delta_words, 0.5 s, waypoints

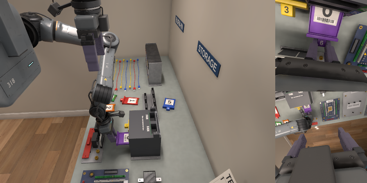R -126 209 467, 0 100 0, 2 0 -100, 94. L -156 711 601, 21 98 1, 2 0 -100, 23. Base. Camera 806, -2 58 82, 100 4 0

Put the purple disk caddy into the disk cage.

R right 0 L right 61 away 2 tipaway 0 close 9 B500500500
